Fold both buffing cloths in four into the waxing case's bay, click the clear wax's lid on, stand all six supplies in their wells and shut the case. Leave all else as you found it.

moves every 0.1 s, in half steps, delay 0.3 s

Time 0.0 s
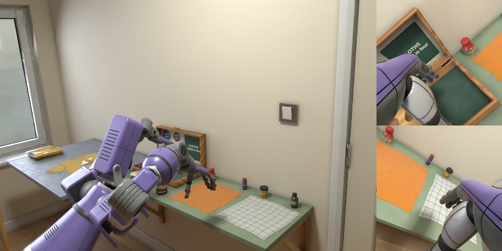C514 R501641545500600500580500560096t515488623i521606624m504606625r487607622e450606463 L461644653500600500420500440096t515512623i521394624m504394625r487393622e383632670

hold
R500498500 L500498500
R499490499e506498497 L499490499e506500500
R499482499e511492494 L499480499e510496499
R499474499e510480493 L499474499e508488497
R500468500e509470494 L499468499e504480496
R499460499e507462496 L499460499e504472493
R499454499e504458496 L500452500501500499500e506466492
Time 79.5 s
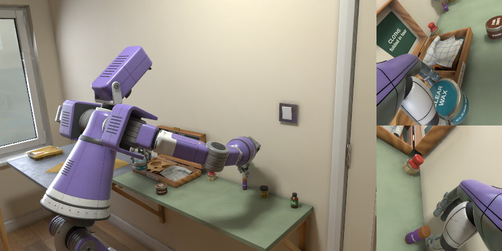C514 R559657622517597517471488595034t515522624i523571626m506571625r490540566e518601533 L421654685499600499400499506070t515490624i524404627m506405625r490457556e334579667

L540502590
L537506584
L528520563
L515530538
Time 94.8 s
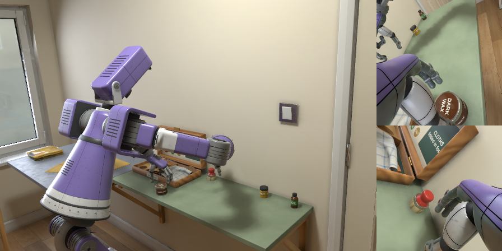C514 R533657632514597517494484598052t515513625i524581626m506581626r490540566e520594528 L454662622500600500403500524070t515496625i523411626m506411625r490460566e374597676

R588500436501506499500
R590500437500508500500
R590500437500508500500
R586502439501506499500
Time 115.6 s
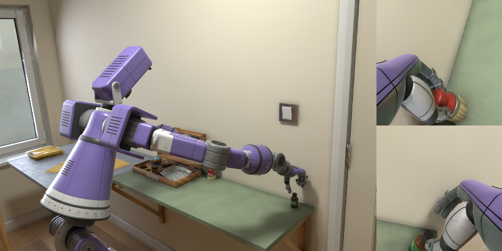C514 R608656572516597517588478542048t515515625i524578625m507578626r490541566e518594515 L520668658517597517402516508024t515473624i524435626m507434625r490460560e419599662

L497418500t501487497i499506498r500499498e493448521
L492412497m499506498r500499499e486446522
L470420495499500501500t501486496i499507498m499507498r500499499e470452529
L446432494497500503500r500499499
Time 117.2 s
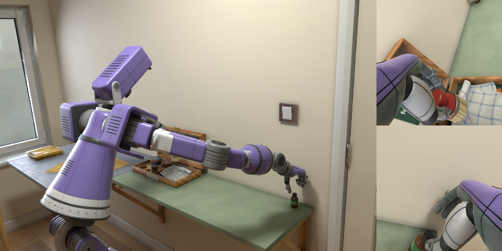C514 R607656572516597517588478542048t515515625i524578625m507578626r490541566e518593515 L467642675509599509401509507023t515473624i524436625m506435625r490457556e366579679

L407504554494500506500
L409504553494500506500
L412506553494500506500
L417510550494500506500
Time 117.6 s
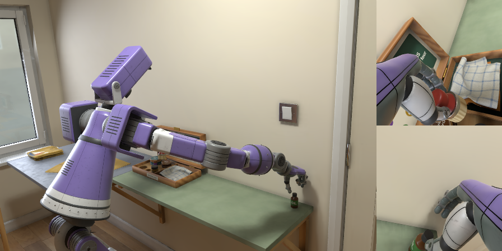C514 R608656572516597517588478542048t515515625i524578625m507578626r490541566e518593515 L446642687505600505400505507023t515473624i524436625m506435625r490457556e349577675

L419516549
L427524543497500506500
L443540533
L462556524497500503500
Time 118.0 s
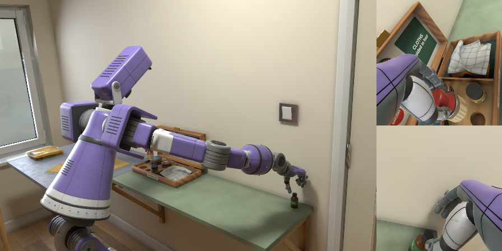C514 R608656572516597517588478542048t515515625i524578625m507578626r490541566e518593515 L428644697502600501400502507023t515473624i524436625m506435625r490457556e339578670

L481562513e511508506
L494558503
L500534500
L499512499501500501500
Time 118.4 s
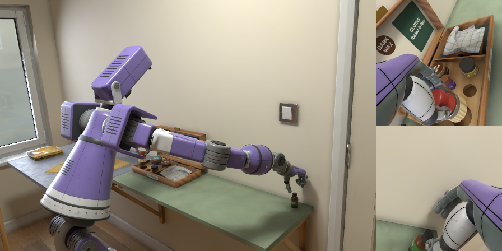C514 R607656572516597517588478542048t515515625i524578625m507578626r490541566e518594515 L419655702500600499400500507023t515473624i524436625m506435625r490457556e338580670

L500500500
hold
L500500500501500499500
L499500499507500493500
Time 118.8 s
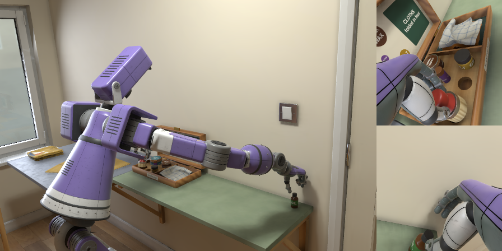C514 R608656572516597517588478542048t515515625i524578625m507578626r490541566e518594515 L419660702500600500400500507023t515473624i524436625m506435625r490457556e339581670

L497500497516500487500
L497500497520500483500
L499500496519500485500
L499504499511500492500
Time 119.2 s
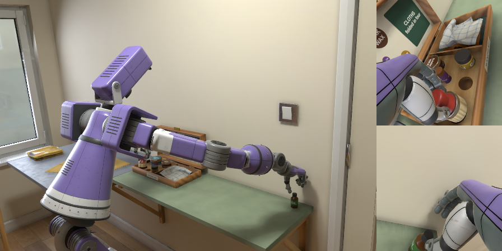C514 R608656572516597517588478542048t515515625i524578625m507578626r490541566e518594515 L419660702505600506400504507023t515473624i524436625m506435625r490457556e337581669

L499510499
L500512500
L501512499
L500512500
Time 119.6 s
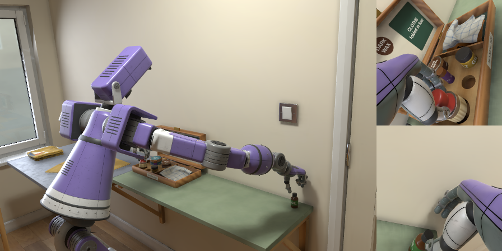C514 R608656572516597517588478542048t515515625i524578625m507578626r490541566e518594515 L419661702511598515401510507023t515473624i524436625m506435625r490457556e333581667

L500512500
L500512500
L500512500
L500512500
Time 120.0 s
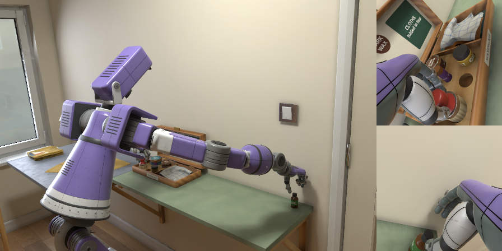C514 R608656572516597517588478542048t515515625i524578625m507578626r490541566e518594515 L419663702511598514401510508023t515473624i524436625m506435625r490457556e334582667

L500510500
hold
hold
hold
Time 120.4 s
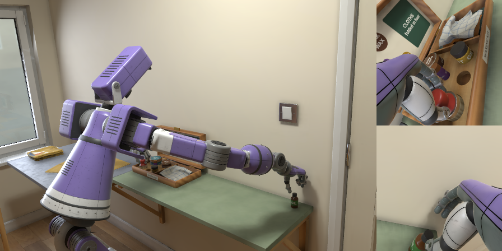C514 R608656572516597517588478542048t515515625i524578625m507578626r490541566e518594515 L419665702512598515401511507022t515473624i524436625m506435625r490457556e335583668

L500500500t500487497m501506498
hold
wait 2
L500500500
hold
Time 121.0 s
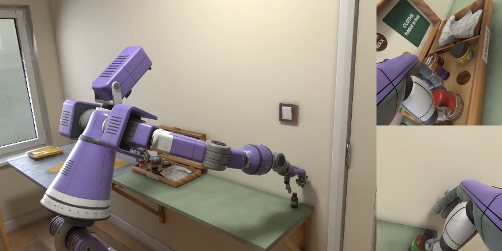C514 R608656572516597517588478542048t515515625i524578625m507578626r490541566e518594515 L419665702511598515401510507023t515473624i524436625m507435625r490457556e335583668

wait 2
R497518500t500504500i500496500m500496500 L500502500t500490498i499505499m500504499
R496536501t500506500i500495500m500494500 L500504500t500497500i500501500m500501500
R497542503i500495500m500494500 Lt500501500i500499500m500499500
R500538500t500505500i500495500m500494500 Lt500501500i500498500m500499500
R500524500t500505500i500495500m500494500 L500504500t500502500i500498500m500498500
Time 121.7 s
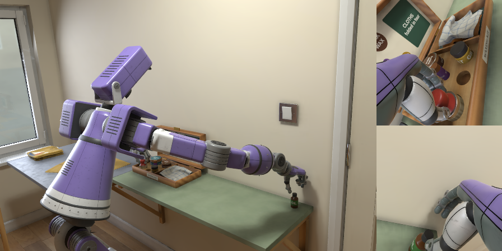C514 R607658572516597517588478542044t515517625i524576625m507576626r490541566e518595516 L419665702511598515401510507023t515474624i524436625m507435625r490457556e335583668

Rt500505500i500495500m500494500 Lt500502500i500498500m500498500
Rt500505500i500494500m500494500 Lt500506500i500493500m500493500r500501502
Rt500505500i500494500m500494500 L500498500t501508500i500491500m500492500r500501505
Rt500506500i499494500m500494500 L500490500t501506500r500503506
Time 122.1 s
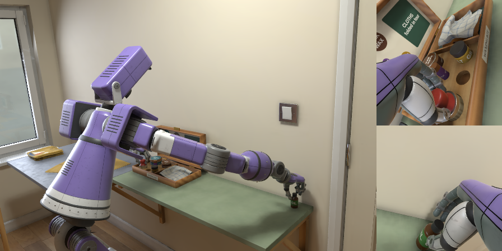C514 R607665572516597517588478542030t515523625i524569625m507568626r490541566e518598518 L419666702511598515401510507028t514476624i524434626m507433626r490457556e335583668

Rt499506500i499494500m500494500 L500478500t500501500r500502506
Rt499500500i500494500m500494500 L500464500t500499500r500501505
Ri500496500m500499499 L500454500
Rt500509498i500498499m499497498 L500458500
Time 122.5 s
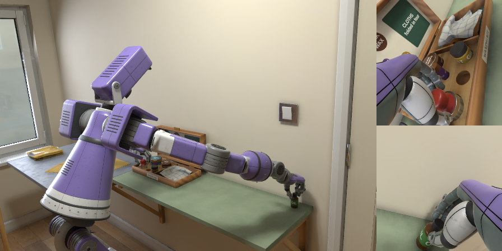C514 R607665572516597517588478542018t516529625i524562626m507561626r490541566e518598518 L419664702511598515401510507043t515483624i524425626m507425626r490460561e334582667

Rt501516495i499498498m499496497r500500497 L500468500r500500501
Rt502519494i499495498m499493497 L500484500
Rt502516495i499493498r500500497
Rt501514496m500492497r500500497
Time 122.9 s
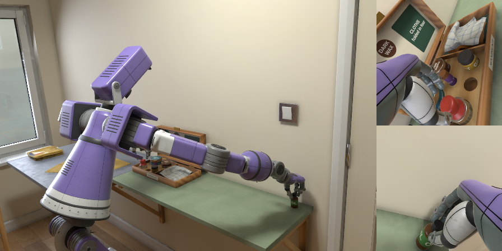C514 R607665572516597517588478542015t515530625i524559626m506559626r490541566e518598518 L419656702511598515401510507042t515482624i524425626m507425626r490460565e332580666

hold
R500494500i498493497r500500497 L497496500t500497500i500503500m499504500
R500466500 L489472497497496500500t500491500i500509500m499509500
R499436501r500501497 L475448494496488501500t500488500i500513500m500512500
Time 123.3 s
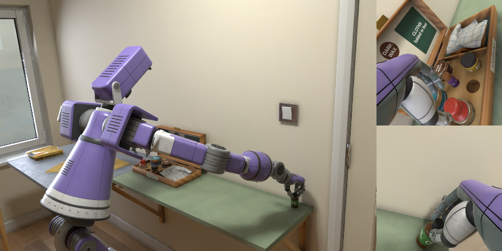C514 R607665572516597517588478542012t515532624i524559626m506559626r490541561e518598518 L419654702511598515401510507042t515482624i524425626m507425626r490460566e331579666

R482424510500498500500 L449456491491478506500t500497499i499502499m500502499
R462430524500496500500 L428480486486472508500t500493498i499504499m500504498r500499499
R443448539500494500500r500501498 L421494485484468507500t500497500i500503500m500503500r500500501
R426468550500494500500 L424504485484468507500t500499501i500503501r500500501
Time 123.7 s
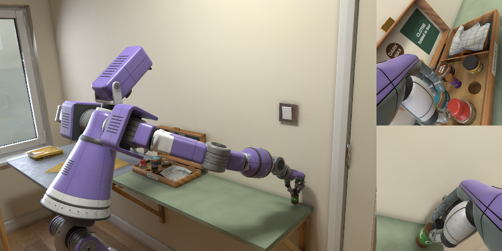C514 R607656572517597517588478542013t515531624i524559625m506559625r490541558e518593512 L415647701510599513400510501023t515473624i524435626m506435626r490460566e325577661

R417482556499494501500 L438516488487476507500t500499501i500502500
R412486558500492503500e496490484 L453524492490482507500t500497499i500503499m500502499r500500499
R410492560501492501500e499494493 L477518497t500498500i500501500m500501500r500500499
R410496560500492500500e499502499 Lr499500500
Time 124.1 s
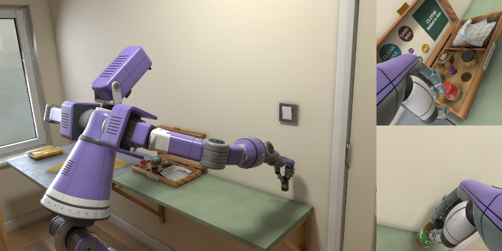C514 R593646581516597517586477545013t515531624i524559625m506559625r490542556e516589505 L398647698502600503403503478018t515470624i524437626m506437625r490460566e316574652

R409498561500492500500e501508507 L500500500500500500500m500499500r500500501
R407498563501490501500
R406500564500490503500
R407500563499492501500
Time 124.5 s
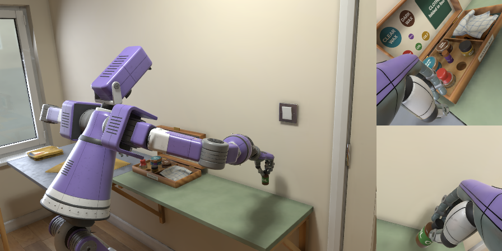C514 R574644593516597518584477550013t515531624i524559625m506559625r490542556e516589505 L394650697500600500404500472015t515468624i524438626m506438625r490460566e315574651

R406502564500492500500
R406502564500492500500e508520543
R403500564500492500500 Le497506500
R407498563500492500500
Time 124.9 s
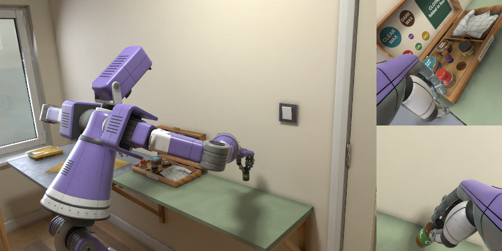C514 R554644607514597519580477555013t515531624i524559625m506559625r490542556e517593510 L394650697500600500404500472016t515468624i524438626m506437625r490460566e315574651

R406502561500490503500
R407500563500490503500
R407500563500492500500e498528575
R407500563500492500500e495524581
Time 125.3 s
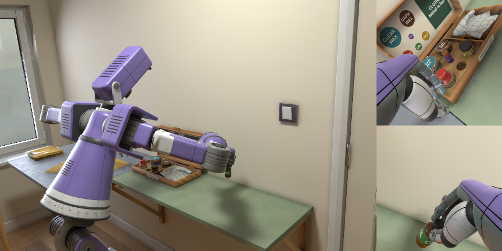C514 R533644620513597520577477560013t515531624i524559625m506559625r490542556e518599522 L394650697500600500404500472016t515468624i524438626m506437625r490460566e315575651

R406498564500492500500e489526583
R405500563500492500500e482528587
R405500563500492500500e476526590
R406500561500492500500e472522589
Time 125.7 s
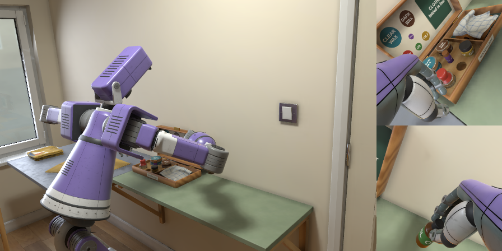C514 R514644633511597521573478564013t515531624i524559625m506559625r490542556e517605538 L394650697500600500404500472016t515468624i524438626m506437625r490460566e315575651

R405500563500492500500e465520590
R409500561500492500500e459516587
R406500564500490500500e452514586
R407498563500492500500e450510583
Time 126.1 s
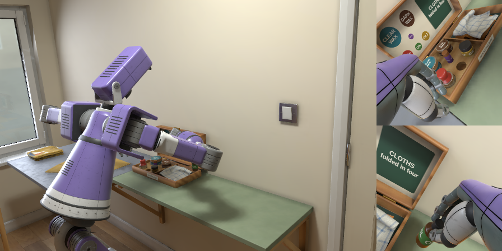C514 R493644647510597522569478568012t515531624i524559625m506559625r490542556e511610557 L394650697500600500404500472016t515468624i524438626m506437625r490460566e315575651

R406500561500492500500e444506580
R405500563501492499500e438504577
R405498563503492500500e434500573
R410500560501492501500e434494567
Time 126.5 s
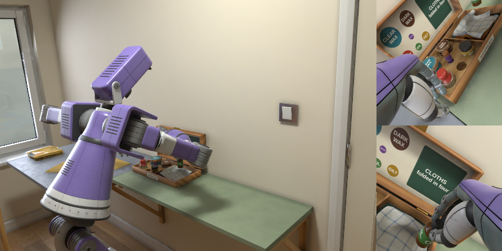C514 R473644660509597522565478573012t515531624i524559625m506559625r490542556e500612575 L394650697500600500404500472016t515468624i524438626m506437625r490460566e315575651

R410500560500492500500e438474569
R410502560500492500500e433472566
R413504557501492501500e427482554
R417510553501492501500e423492544
